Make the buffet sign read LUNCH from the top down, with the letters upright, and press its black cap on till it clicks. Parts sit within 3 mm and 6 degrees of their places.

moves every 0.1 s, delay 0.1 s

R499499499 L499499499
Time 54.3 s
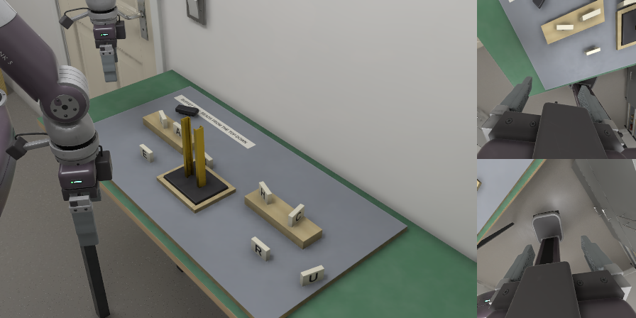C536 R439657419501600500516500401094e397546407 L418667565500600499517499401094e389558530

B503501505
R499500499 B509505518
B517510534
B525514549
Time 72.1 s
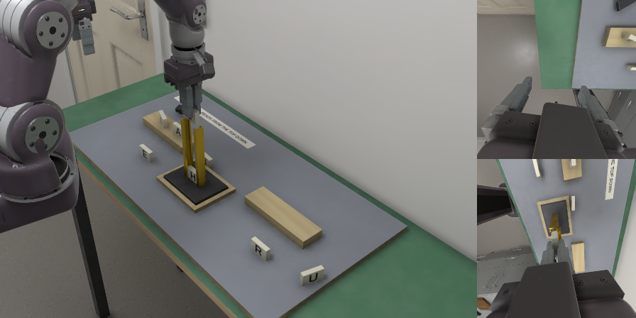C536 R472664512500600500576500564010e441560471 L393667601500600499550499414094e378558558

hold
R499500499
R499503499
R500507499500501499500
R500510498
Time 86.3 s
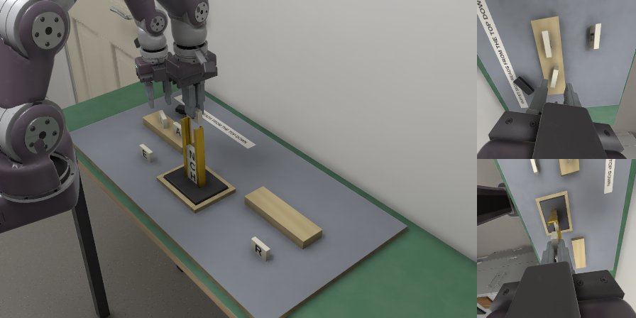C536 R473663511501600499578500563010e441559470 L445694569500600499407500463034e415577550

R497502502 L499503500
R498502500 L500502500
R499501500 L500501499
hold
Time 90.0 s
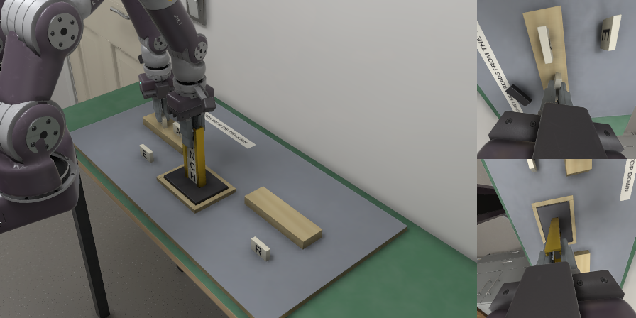C536 R472683512500600500577500564020e447570479 L446706570499600500407499464010e420586553

R499465499 L502466489500497500500
R500458497 L506456480500494500500
R504460493 L511452470499493500500
R511468487 L515454461499493500500
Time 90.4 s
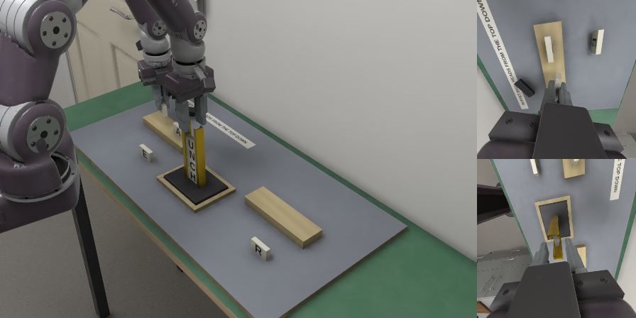C536 R472670512500600500576500564035e443563473 L448692566500600501408500460010e416575547

R523478477 L519458455499493500500
R533487467 L520463452499493500500
R537492462 L521467449499492500500
R537495461 L521470447499492500500
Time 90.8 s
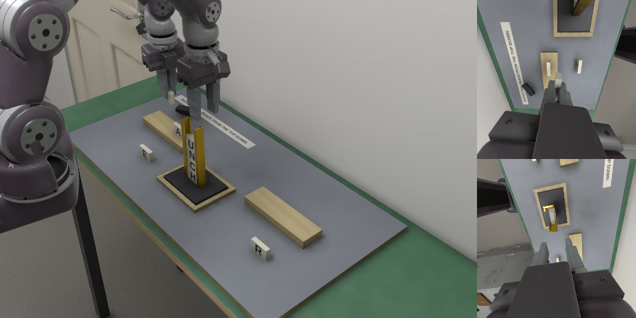C536 R482660503500600500576500565035e444558465 L455674547500600501413501450010e412563532

R536497462 L521475446499493500500
R535498464 L520480447498493500500
R530498469 L518487454498494500500
R523499475 L515493462499495499500
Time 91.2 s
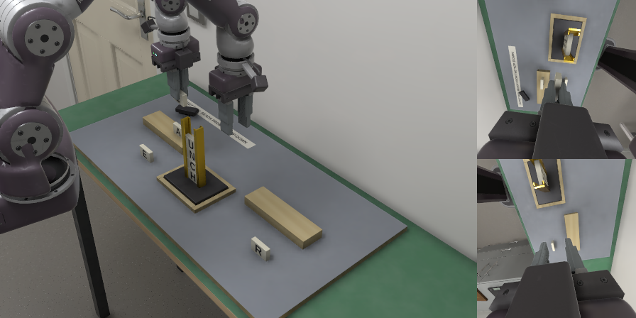C536 R497658489500600500576500564035e451559458 L464663527500600501419501442010e412560520

R516500483 L511500471499496499500
R509500490 L507504480
R503499496500500500500 L503506489499499500500
L501505495
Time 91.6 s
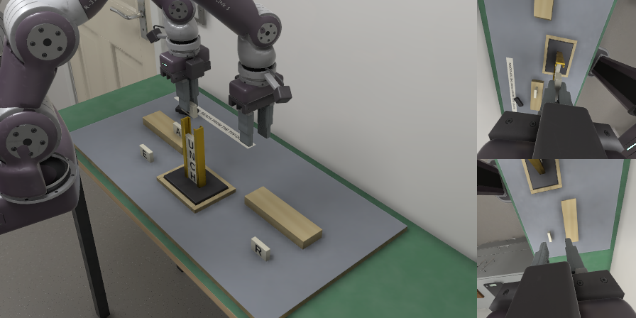C536 R507658479500600500576500565035e456560455 L470662511500600500423500436010e415562514

L499503499
L499502500
hold
hold
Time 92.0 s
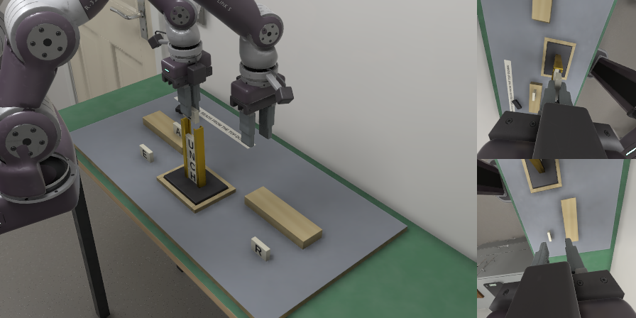C536 R507658478499600500576500564035e456560454 L471664510500600499423500436010e416563514

hold
L498499500
hold
R498499502
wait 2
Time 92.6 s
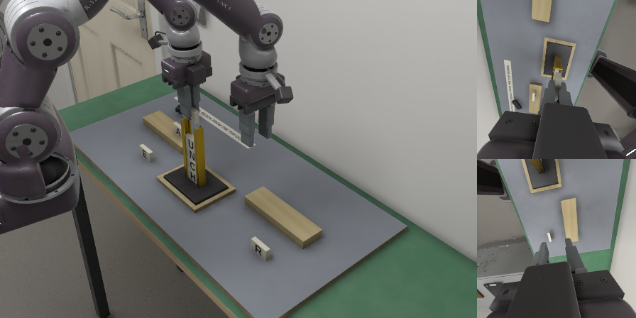C536 R507658479499600500576500564035e456560455 L471664510500600500423500436010e416563514

hold
L499501500
L499504501
L499507501501499500500
L499508501
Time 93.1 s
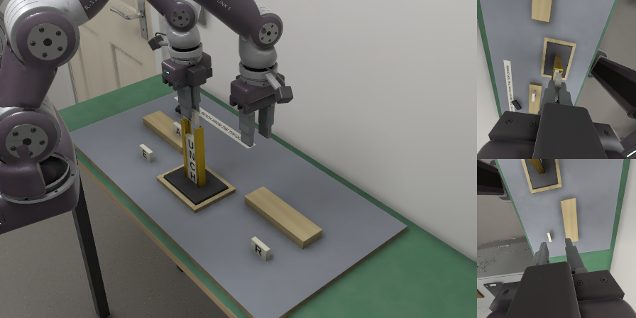C536 R507658479499600500576500564035e456560455 L471665510500600500423500436010e417564514

L499509500
L499511500
L498514500
L498516500
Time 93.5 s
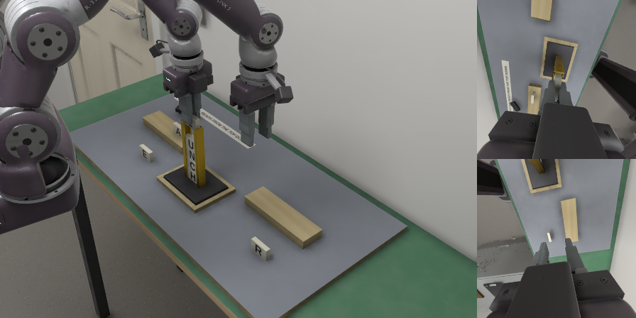C536 R507658479499600500576500564035e456560455 L471670510500600500424500435010e419566514

L499514500
L498509500
L498505500500500499510
hold
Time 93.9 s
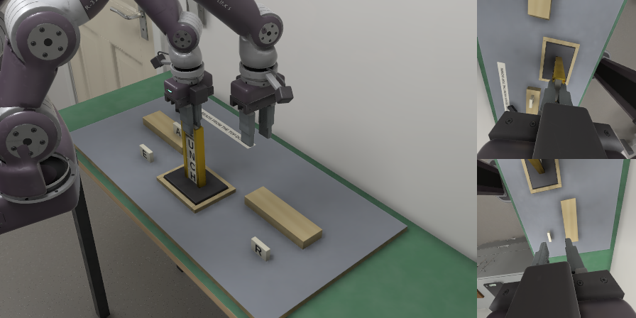C536 R507658479499600500576500564035e456560455 L471676510500600501424500435010e422569513

hold
hold
hold
hold
L499490500500500500528
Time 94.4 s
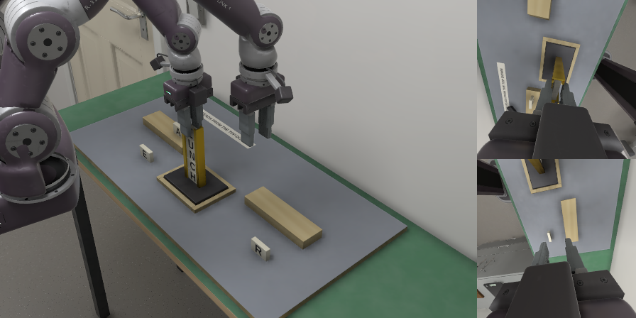C536 R507658479499600500576500564035e456560455 L471676510501600501424501435020e422569513

L499479501
L498471503
L497470509
L496481524500497500500
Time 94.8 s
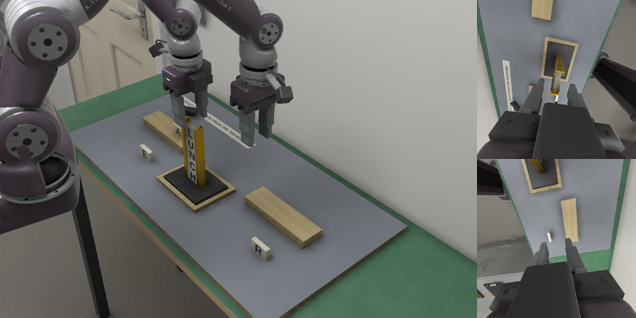C536 R507658479499600500576500564035e456560455 L471667511501600501424501435048e418565514

L494497540500493501500
L492511551500491501500
L491520556500491500500
L491525557500490500500
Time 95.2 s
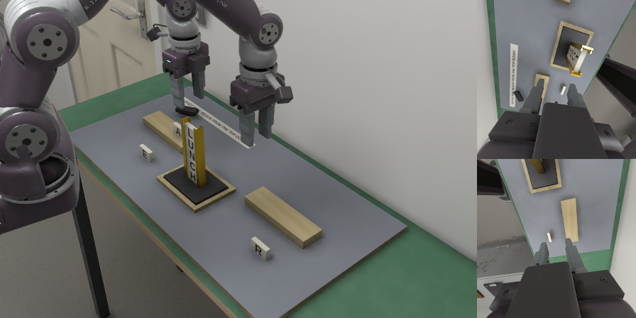C536 R507658479499600500576500564035e456560455 L469667529500600500431500428048e416564522

L491526556500490500500
L491528555501490500500
L492530554501490500500
L492532554501490500500
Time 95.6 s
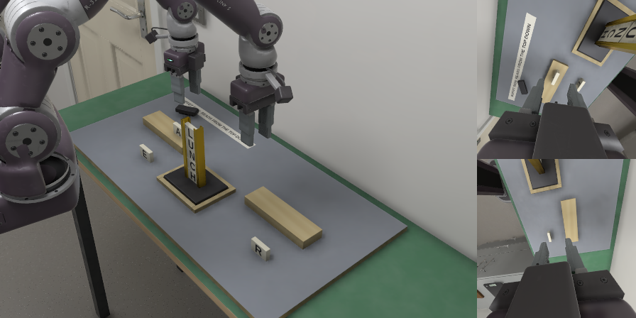C536 R507658479500600500576500564035e456560455 L465679554500600499442499418048e419571536

L492532553501490500500
L492532551501490499500
L493531548501491499500
L493527541501492500500
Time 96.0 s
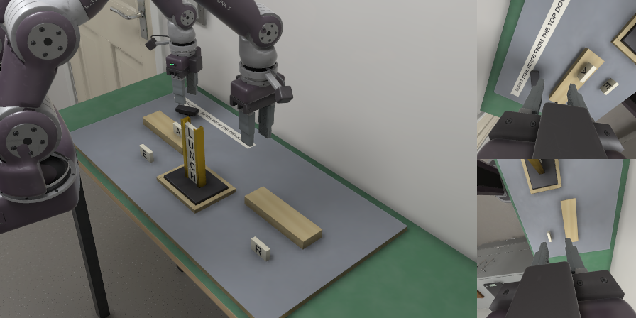C536 R507658479500600500576500564035e456560455 L463692574500600498454498411048e422583551

L494523533501493500500
L496518524502495500500
L497513516502497500500
L498509509501498499500
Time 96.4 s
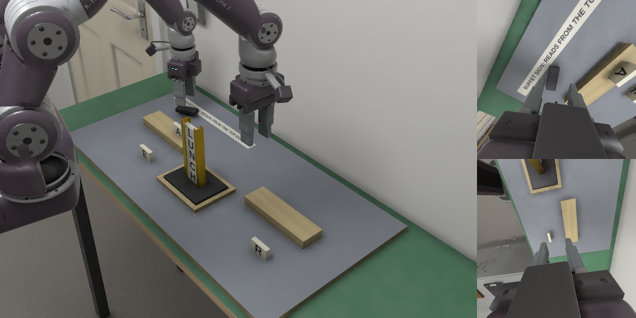C536 R507658479500600500576500564035e456560455 L460703590499600499463499407048e422594561

L499505505
L499502503
L499502501
hold
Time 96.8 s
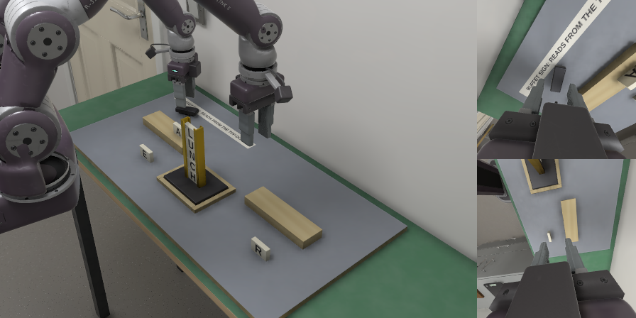C536 R507658479500600500576500564035e456560455 L460705592500600499464499407048e422597563

hold
hold
L499504498
L498510497
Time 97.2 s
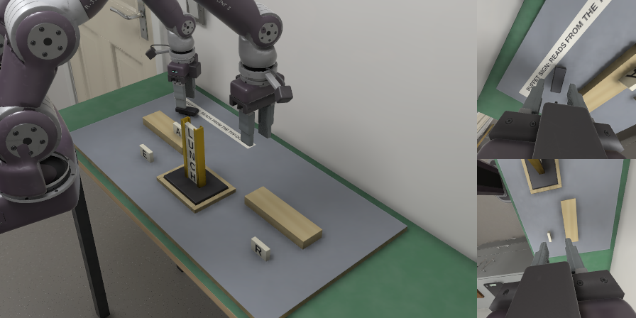C536 R507658479500600500576500564035e456560455 L460706592500600500464500407048e422598563

L498513497
L499513499501500500489
L499511499
L500507499
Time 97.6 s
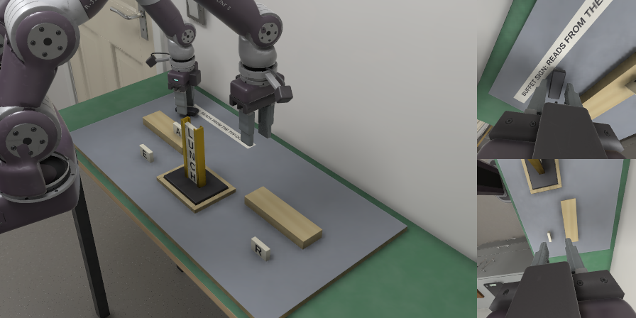C536 R507658479500600500576500564035e456560455 L460712591500600500464500407037e423601563

L499503499
L499500500
L499499500
L499499500500500500463
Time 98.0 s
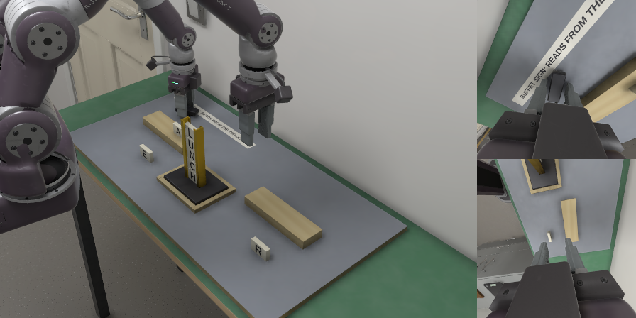C536 R507658479500600500576500564035e456560455 L460714591500600500464500407037e424603563

hold
hold
hold
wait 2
L499489498
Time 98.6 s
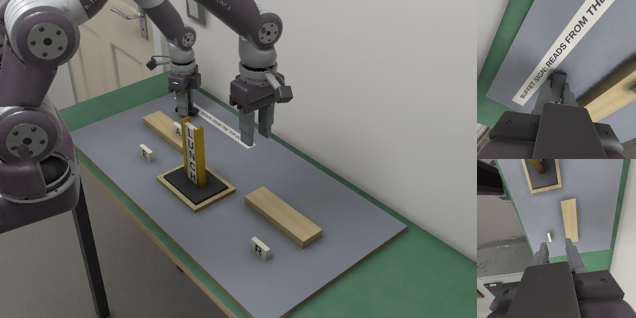C536 R507658479500600500576500564035e456560455 L460714591500600500464500407023e424603563

L500478496500501500500
L501466487500504500500
L502457476500507500500
L504454464499509500500
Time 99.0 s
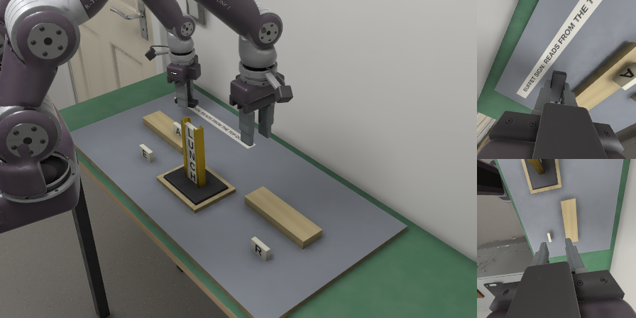C536 R507658479499600500576501564035e456560455 L460703588500600501461501408023e423596561

L505456454499510501500
L506460449499510501500
L506463446499510500500
L506467443499510500500
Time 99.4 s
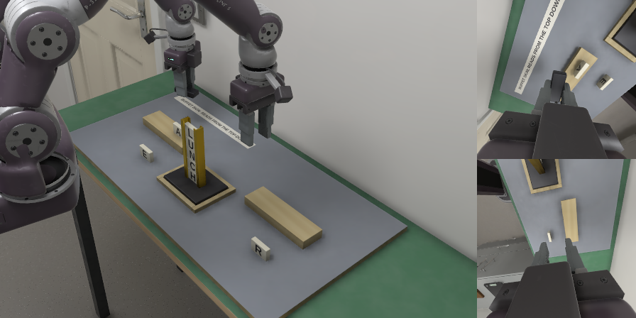C536 R507658479499600500576501564035e456560455 L463684568500600501448501415023e420578548

L506469442499509501500
L507472441499509501500
L507474440499510500500
L507477441499510500500
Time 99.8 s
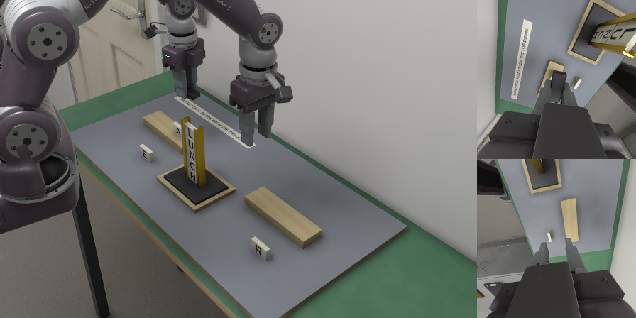C536 R507658479499600500576501564035e456560455 L466672543500600501436501423023e417567532

L506480443498509500500
L506484449498508500500
L505489457499507500500
L503494467499505500500
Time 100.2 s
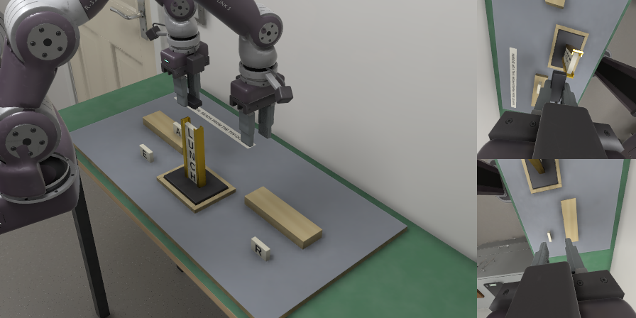C536 R507658479499600500576500564035e456560455 L469664520500600501426501432023e415563519

L502497475499504500500
L501500485
L500501492
L500502496
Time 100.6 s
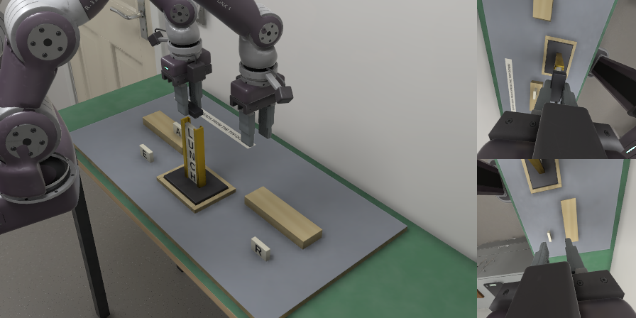C536 R507658479499600500576500564035e456560455 L471663511500600500423500436023e416563514

L499502498
hold
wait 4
L498499501
L498499502
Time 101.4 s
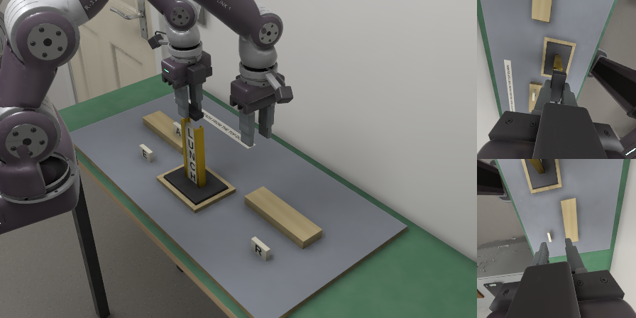C536 R507658479499600500576500564035e456560455 L471664510500600500423500436023e416564514

hold
hold
hold
L499502500
L499507500
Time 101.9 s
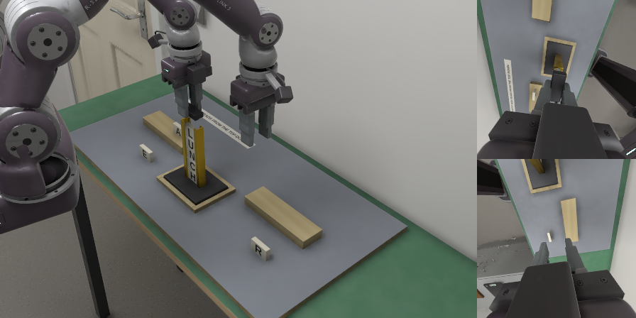C536 R507658479499600500576500564035e456560455 L471664510500600500423500436023e416563514

L499510500
L499510500
L499508500
L499506500
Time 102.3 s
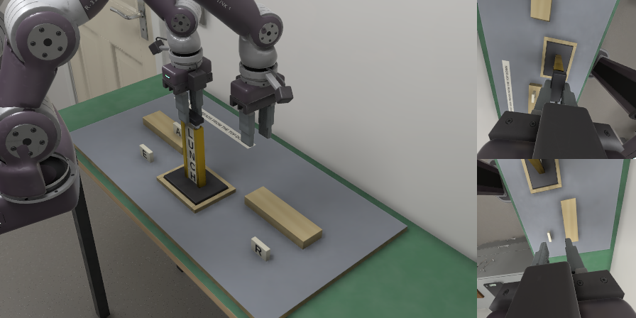C536 R507658479499600500576500564035e456560455 L471668510500600500423500436023e418565514

L498504500
hold
hold
hold
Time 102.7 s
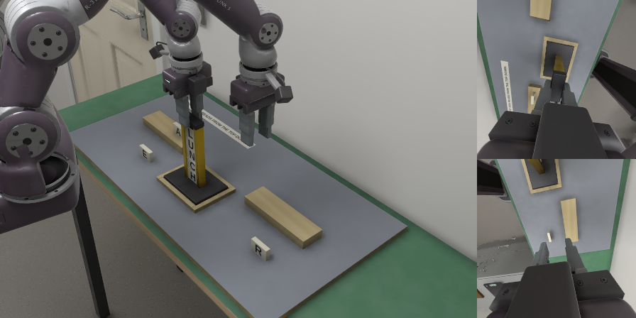C536 R507658479500600500576500564035e456560455 L471670511500600500423500436023e419566514

L499502500
L499504500
L499506499
L498508499
L499509499
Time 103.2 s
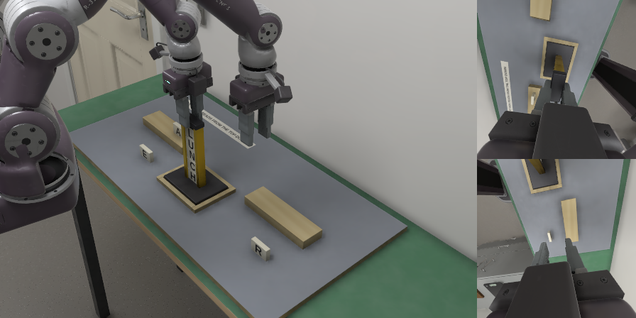C536 R507658479500600500576500564035e456560455 L471671511500600500423500436023e419567514

L499511499
L499512499
L499513499
hold
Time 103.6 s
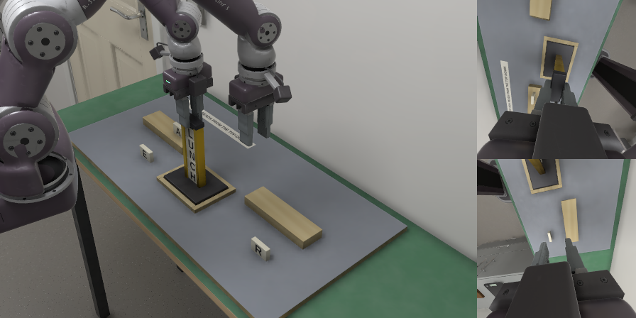C536 R506658479500600500576500564035e456560455 L471671511500600500423500436023e420567514

hold
L499508499
L498504499
L498500499
L499498499
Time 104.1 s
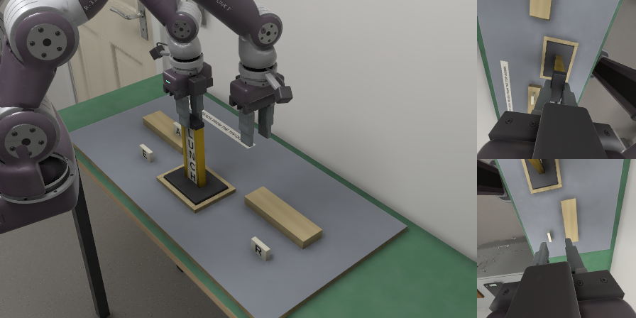C536 R507658479499600500576500564035e456561455 L471671511500600500423500436023e419567514

L499497499
hold
hold
L498499500500500500500
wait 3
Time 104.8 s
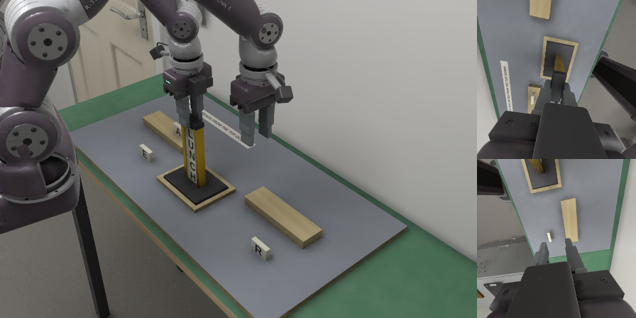C536 R507658479499600500576500564035e456560455 L471671511500600500423500436023e419567514

L498499500500500500512
hold
L499498500500500500514
L499492500500500499500
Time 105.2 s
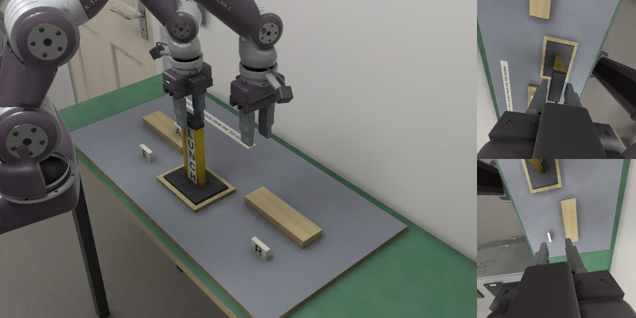C536 R507658479500600500576500564035e456560455 L471670511499600500423500436048e419567514

L499485500
L496480499
L493478497
L483481493
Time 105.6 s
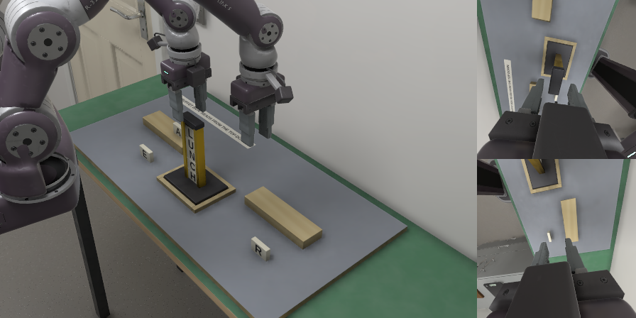C536 R507658479499600500576500564035e456560455 L470664510500600500423501436049e416564514

L471485488
L463490485
L461494484
L465497486
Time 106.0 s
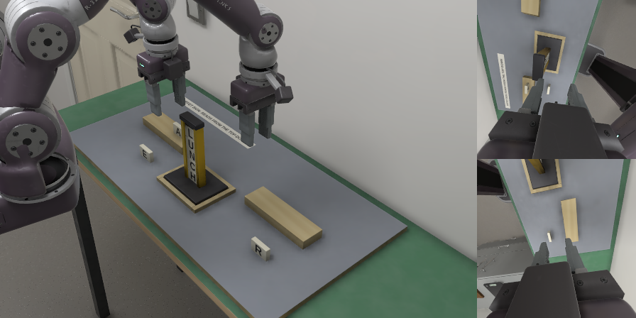C536 R507658479499600500576501564035e456560455 L458658505501600501423501436049e406557512

L472499488
L481500492
L488500495
L493500497
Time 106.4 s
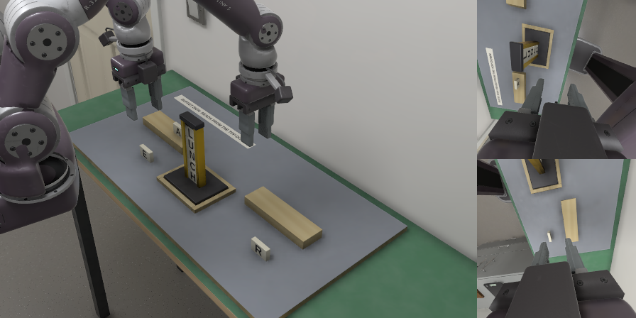C536 R507658479499600500576501564035e456560455 L448658500501600501423501436049e398553510

hold
L498499500
hold
hold
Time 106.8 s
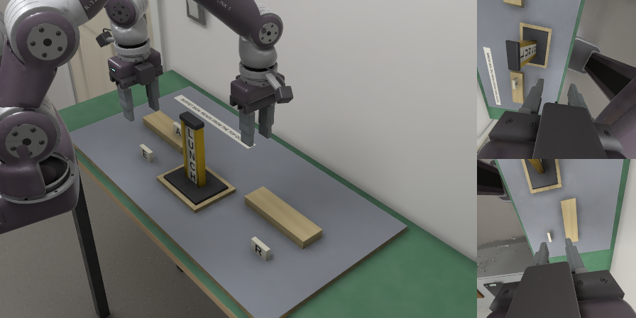C536 R507658479499600500576500564035e456560455 L447658500500600501423501436049e397553510

hold
hold
hold
hold
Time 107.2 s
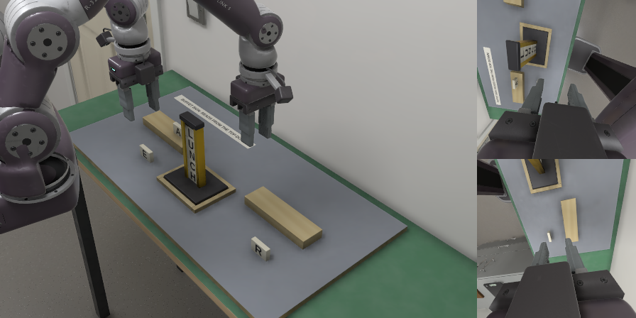C536 R507658479499600500576500564035e456560455 L447658500500600500423500436049e397553510

hold
hold
hold
hold
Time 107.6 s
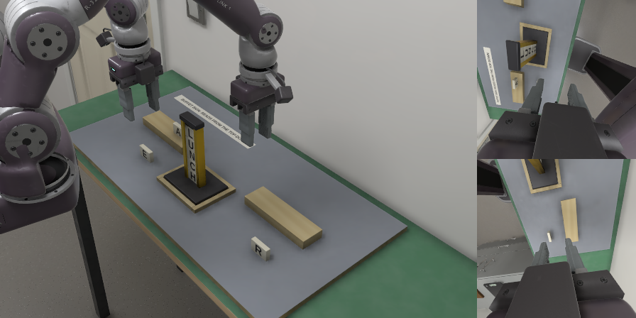C536 R507658479499600500576500564035e456560455 L447658500500600501423500436049e397553510

done
